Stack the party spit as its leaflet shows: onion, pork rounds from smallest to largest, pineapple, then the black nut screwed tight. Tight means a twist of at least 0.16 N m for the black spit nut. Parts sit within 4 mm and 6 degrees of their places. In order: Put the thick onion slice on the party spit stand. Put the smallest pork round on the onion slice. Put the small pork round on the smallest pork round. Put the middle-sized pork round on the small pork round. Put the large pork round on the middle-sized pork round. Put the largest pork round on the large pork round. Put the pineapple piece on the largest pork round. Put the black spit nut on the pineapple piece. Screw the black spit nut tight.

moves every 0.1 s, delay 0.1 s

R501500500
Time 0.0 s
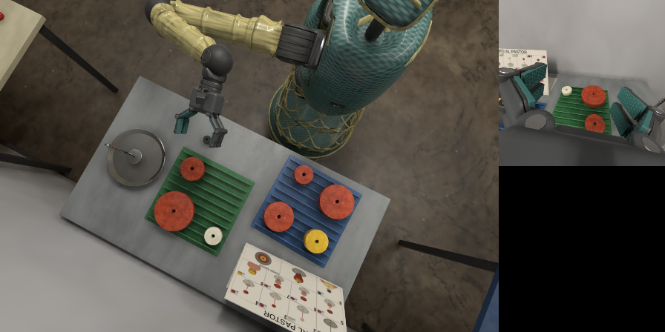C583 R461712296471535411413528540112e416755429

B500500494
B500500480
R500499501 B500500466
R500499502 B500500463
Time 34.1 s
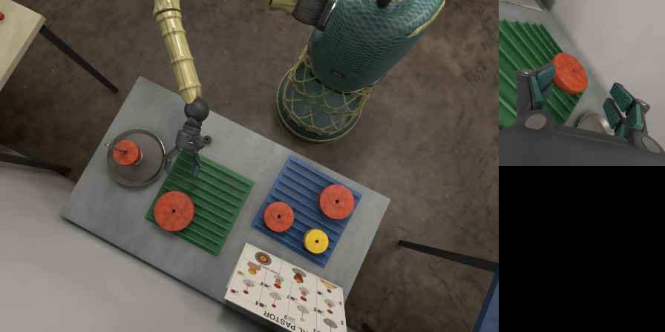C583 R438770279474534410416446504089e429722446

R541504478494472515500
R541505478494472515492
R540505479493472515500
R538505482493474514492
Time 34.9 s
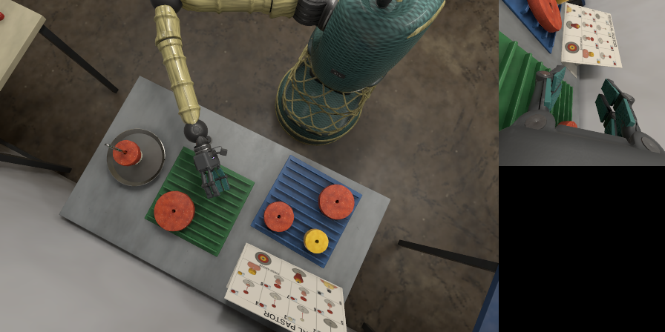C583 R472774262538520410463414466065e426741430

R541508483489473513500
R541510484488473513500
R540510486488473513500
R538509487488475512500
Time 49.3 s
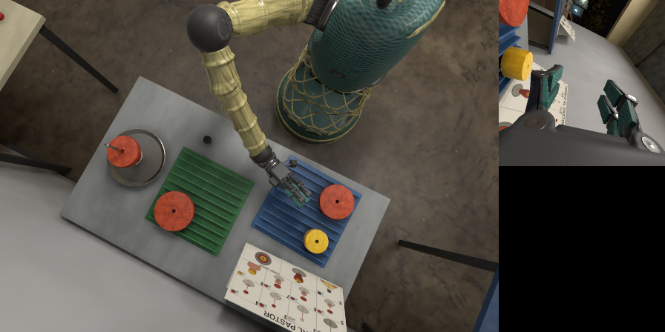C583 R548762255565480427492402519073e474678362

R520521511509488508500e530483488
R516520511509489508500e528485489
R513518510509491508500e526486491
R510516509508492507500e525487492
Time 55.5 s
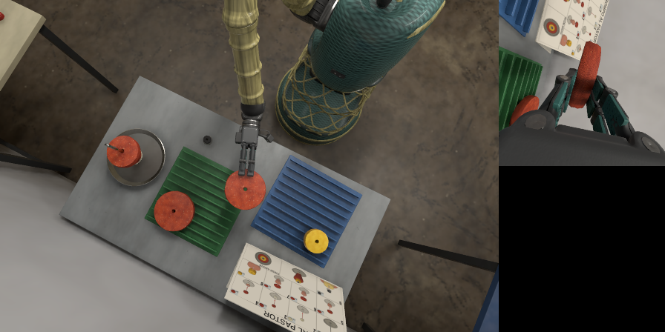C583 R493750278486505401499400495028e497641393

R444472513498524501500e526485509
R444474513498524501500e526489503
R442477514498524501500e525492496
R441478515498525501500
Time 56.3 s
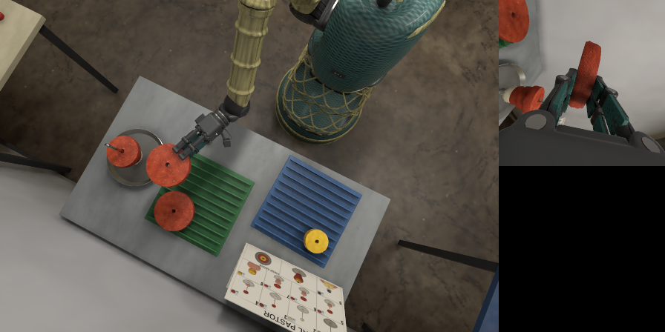C583 R443731292423503437497400499028e517632394

R442488516499525502500e507511469
R442490516499524502500e501514469
R444492517499523502500e495516469
R449492516500522503500e490517471
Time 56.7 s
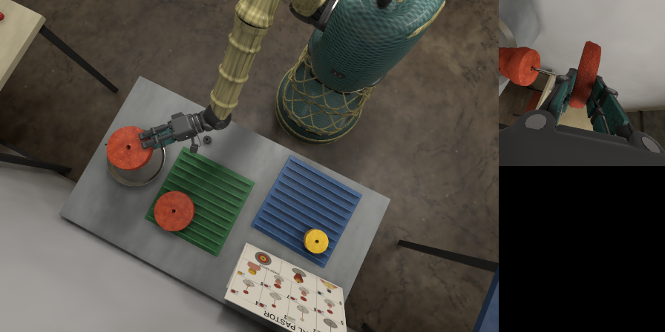C583 R417727300405503470497400500028e520636382

R461494512500517503500e489516478
R474496507500511502500e491512485
R487496503500505502500e496507491
hold
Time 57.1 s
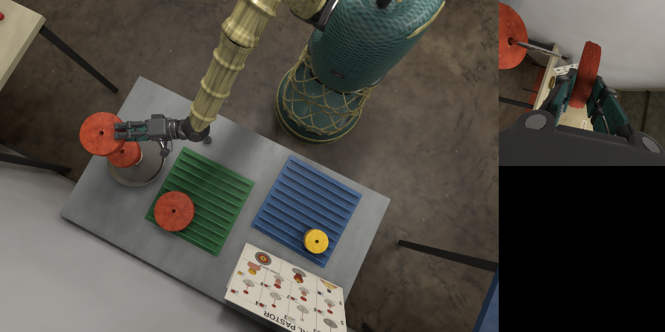C583 R399726306400502496498400500028e516642373

hold
R501497499
R501498500499500502500
R501498500
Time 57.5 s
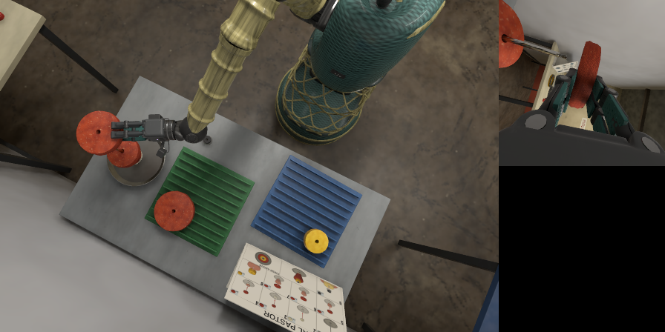C583 R398725306400501497499400500028e516642373

R500502494500500502500
R498508484
R498514480
R499517485
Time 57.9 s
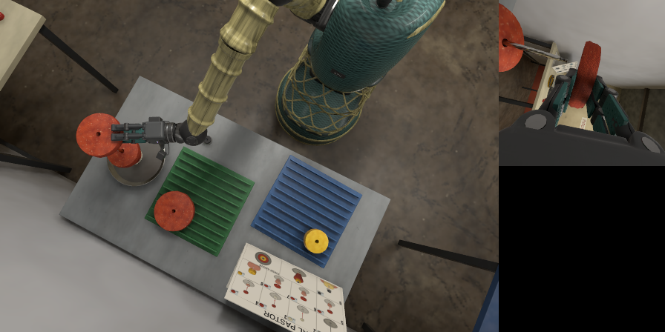C583 R398727303400500497500400501028e514644370

R500517493
R501516498
R501520500500500502500
R501530501
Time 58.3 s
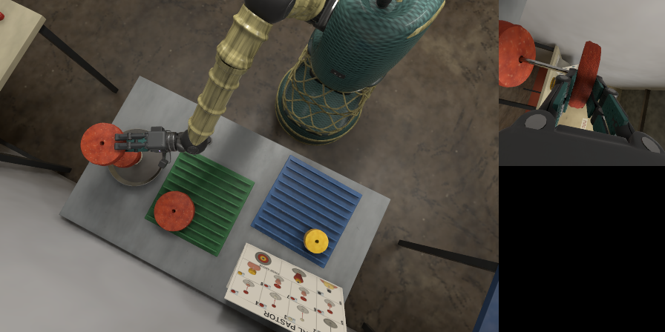C583 R397735298400500497500400501028e512649364

R500538500500500501500
R500541500500500500500e488521481
R500535500500500497500e490516487
R501524500500500495500
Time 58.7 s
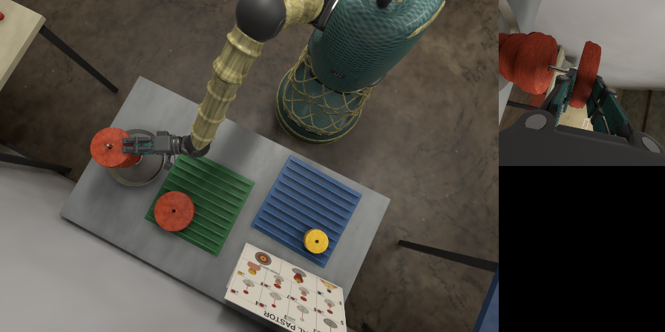C583 R397751298400500497500400501028e507657357

R501511500500500494518
R500498501
R501493500
hold
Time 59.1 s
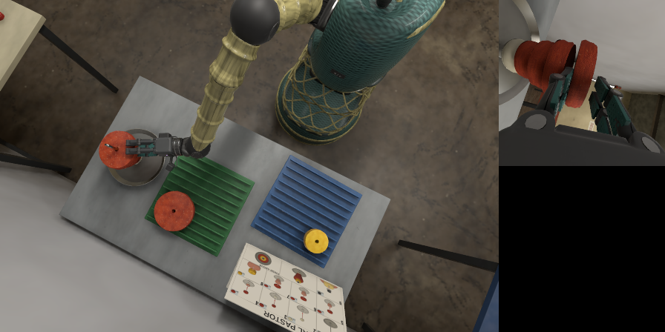C583 R397757299400508498492400500047e504658357

hold
R501496500
hold
hold
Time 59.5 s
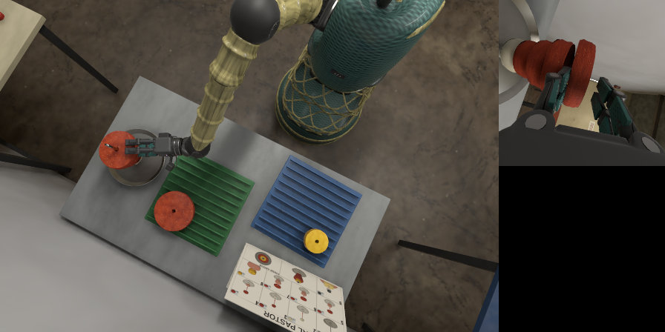C583 R397757298400508498492400500048e504658357

R508497500
R513498500
R515501501
R513506501
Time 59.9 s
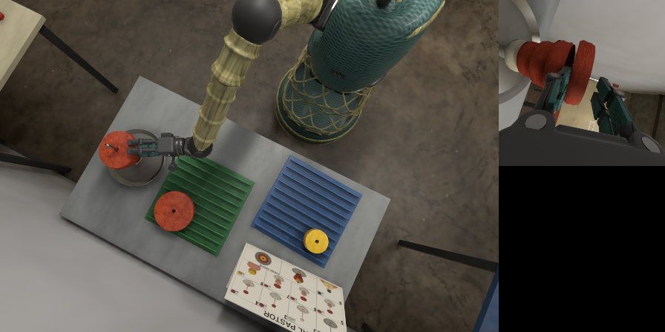C583 R400757298400507497493400501047e505657357

R512509501
R515509500500500499500
R526504497496497497500
R533502492491495495500
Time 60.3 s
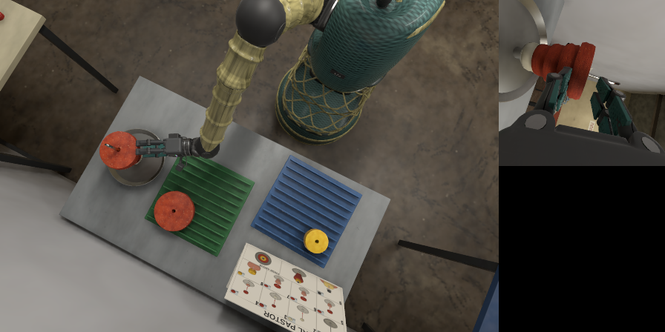C583 R406760298400508497492400501046e507658356

R527506485484492490500
R517511478478489485506
R511513475476488481500e465493536
R511513474477488479512
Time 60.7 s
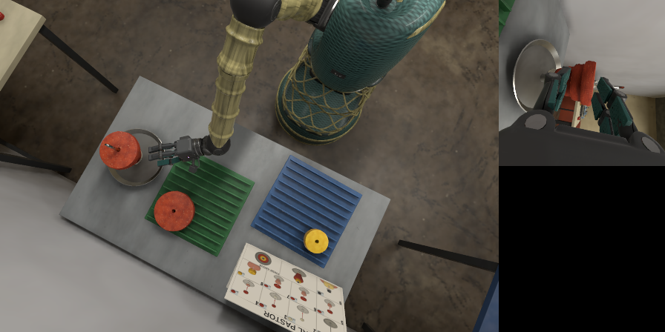C583 R417764291405522480473407525052e504653364

R513513473479490478500
R513513472480491475510
R512513472481492473500
R513512472483493472510
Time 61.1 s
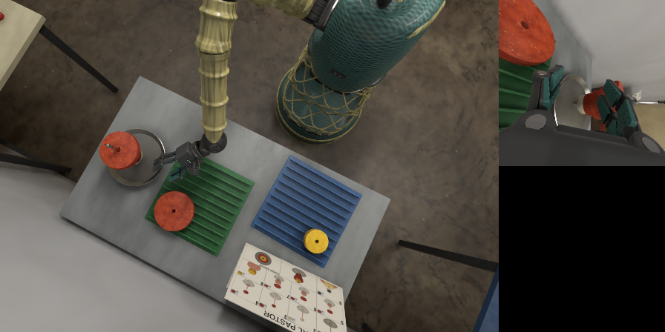C583 R422769279420543458441433545071e486654380

R514513470486495471500e465518525
R514514470489497470500
R514514472493498471500
R513512474496499472500
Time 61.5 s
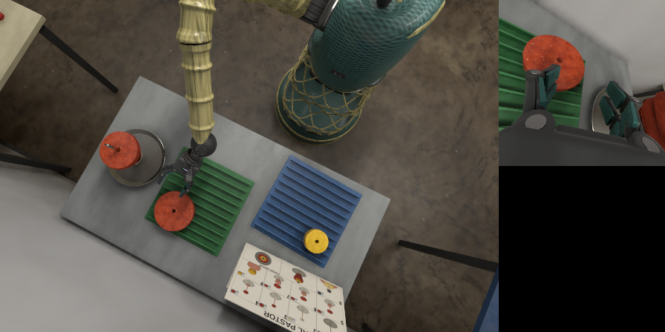C583 R428775266445562445418473551080e471661390

R510509479498500478500
R508506484499500485500
R504503492499500492500
hold
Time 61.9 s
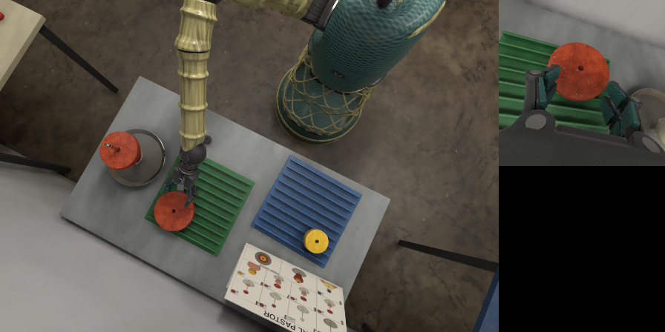C583 R432779258464574443415499552080e473662384

R500499500500500499500
hold
hold
R494501489
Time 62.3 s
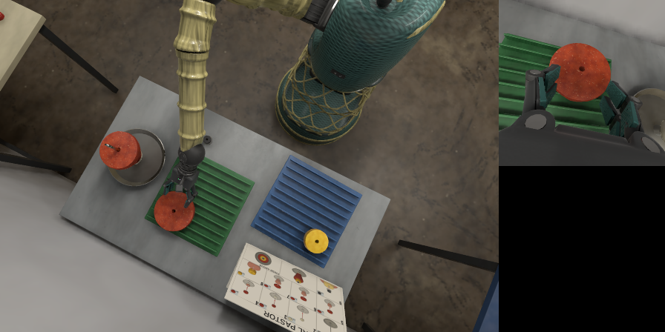C583 R432779258465574443415500552080e473662384

R487503477
R482506467500499500500
R480505464
R479503464
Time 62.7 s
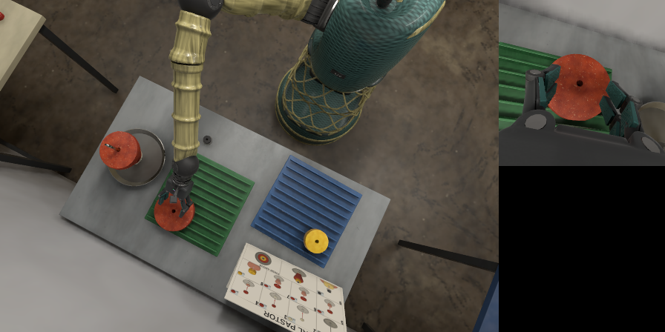C583 R426781247466574443414500551080e469669379

R479503462499499501500
R479505462
R479505463499499500500
R480505464
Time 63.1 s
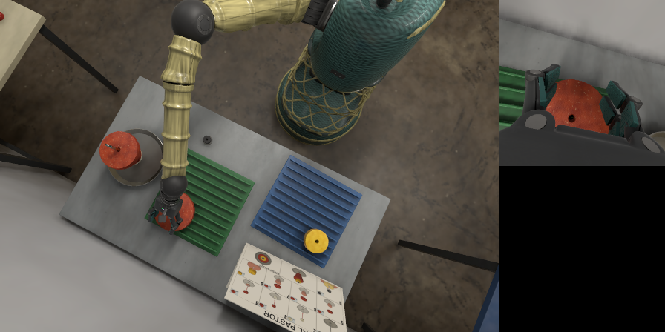C583 R417783231466574442414500550080e462685371

R482508466499499501500
R488515477
R495520490
R501519502e503502496
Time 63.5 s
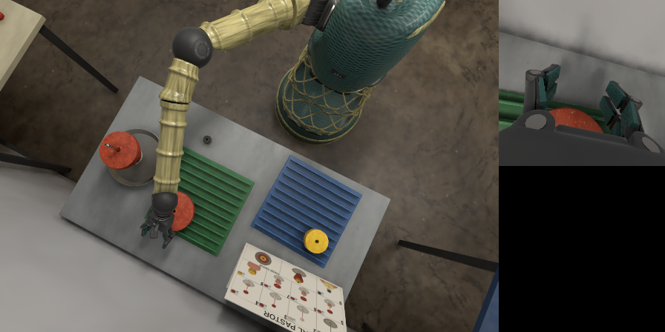C583 R410788219467574442413500550080e459701362

R506514510e504491501
R511507518e504482507
R514501523e505475511
R515501526e505474513
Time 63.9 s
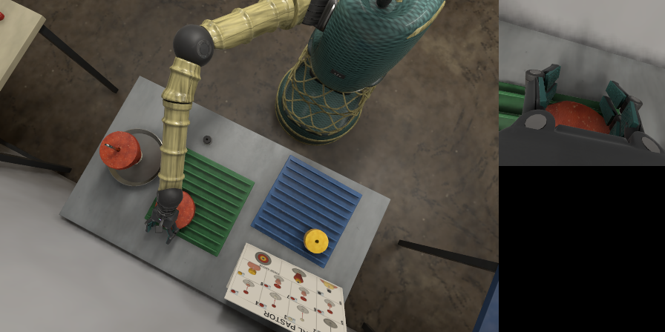C583 R413793224467573441413500550080e460698362

R515502525e508475510
R513503522e509478507
R510502518e508482505
R506502511e505489503
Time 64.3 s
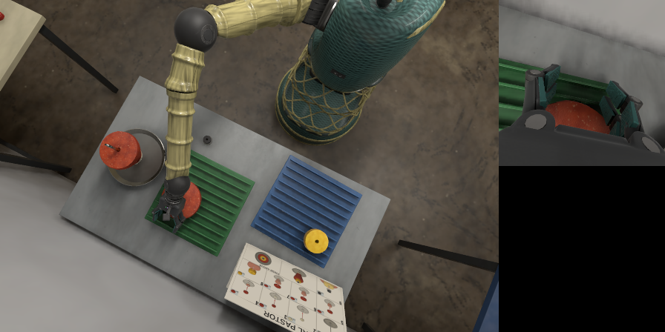C583 R419793234467573441413501550081e464687367

R503502505501500500500e502497500
R501502500e500501499
Re500501499
hold
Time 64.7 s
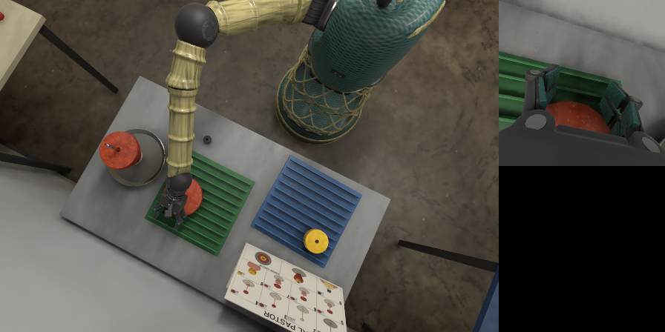C583 R420793236467574441413501550081e465684368

hold
R499487497
R498474494501499501500
R501467495505495503500
R506470498510490505500
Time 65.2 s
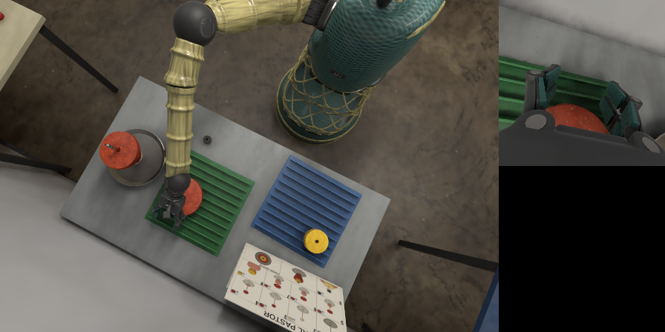C583 R420788235467574442413500549080e463684370

R512480500516485508500
R517489503519480511500
R523492503518477514500
R527491503514479518500
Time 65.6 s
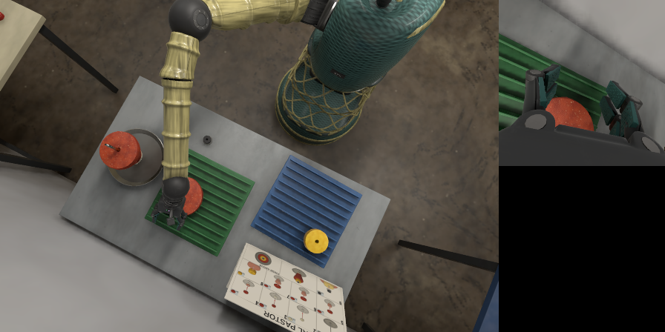C583 R424779236469582452406480527080e460685373

R530490502506485523500e539463485
R531490501500490527500e558452478
R527491501498497526500e566458471
R522495502497503524500e564472466
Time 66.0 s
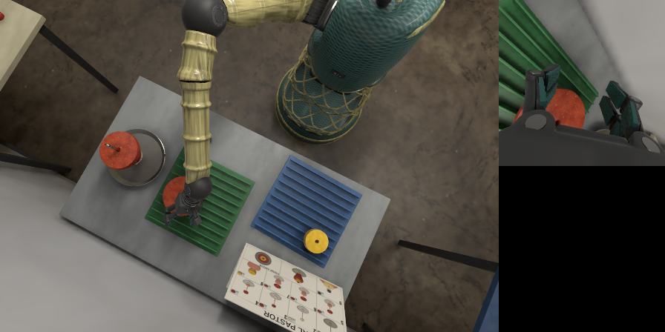C583 R437775236454575452415448501080e475672368

R519498502498507523500
R519499502501514524500
R520500503504521524500
R520503504507526521500
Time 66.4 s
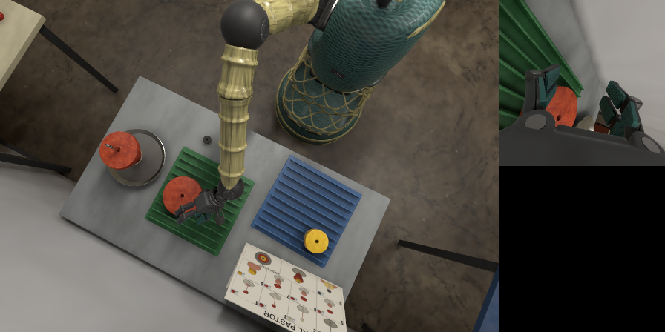C583 R445774238426552458439421509080e501664352

R518505506509529518500
R516508507511530515500
R517509506512531512500
R516509506511530509500e502555466
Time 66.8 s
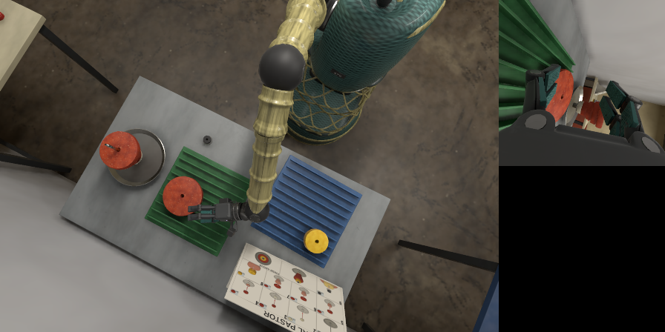C583 R453775240405532497468407515080e522677331

R514509506510528506500e494555472
R509508506508522503500
R507506504506515502500
R504502502503508501500
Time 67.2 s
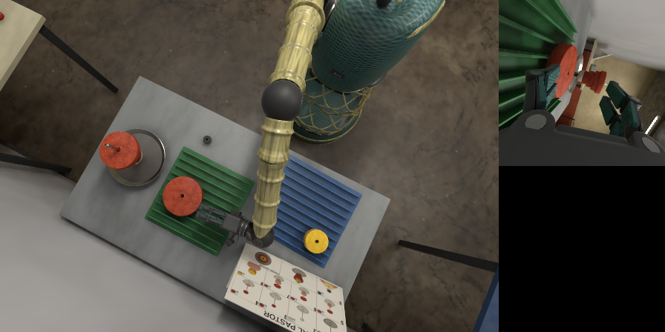C583 R459779242410521537481402511080e523698319

hold
hold
hold
R495509503
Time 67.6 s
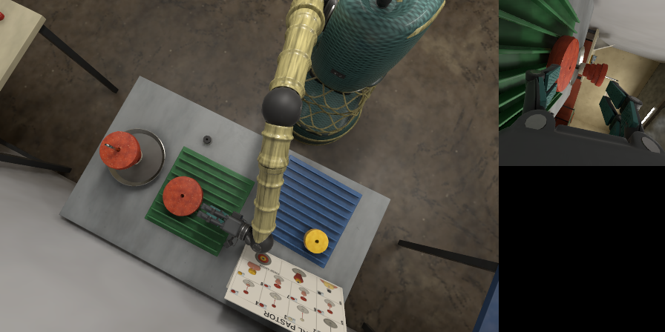C583 R460780243412520544483402509080e523702318

R490519506
R488525507
R488524507500501500500
R487518508
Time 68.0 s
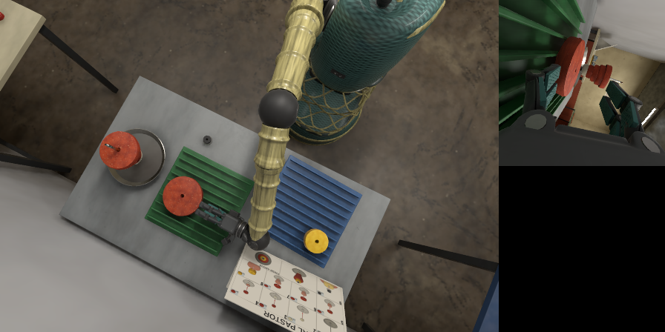C583 R456787245412519544483402509080e521705317

R485513509
R484507509
R485502508
R488500506
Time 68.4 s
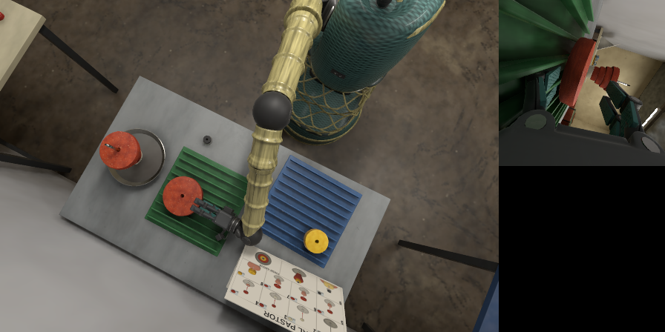C583 R450793248413519545483402509080e516708317

R491500504
R495500503
R497500502500500500460
R499499501500500500460
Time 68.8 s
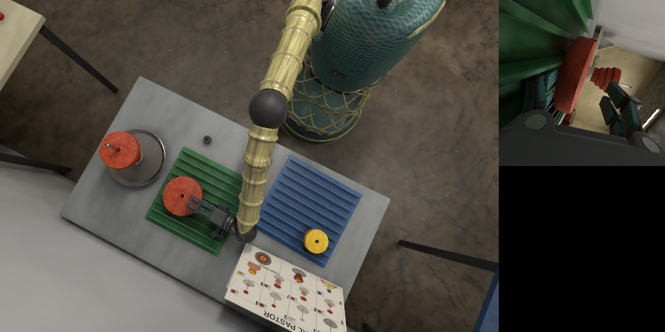C583 R446793250413519545483402509080e514708318

R499500501500500500460
R499499501500500500460
R500498500500500500462
hold
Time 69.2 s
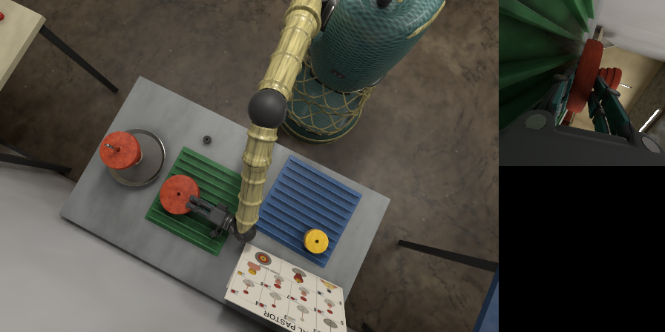C583 R445793251413519545483402509030e513708319

hold
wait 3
R501499500
hold
hold
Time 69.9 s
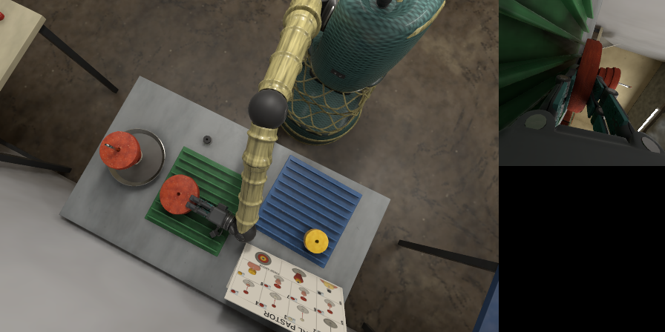C583 R445793251413519545484402509029e514708318

R501485500501500503500
R500470501503500506500
R496457507503498508500
R491452514504497509500
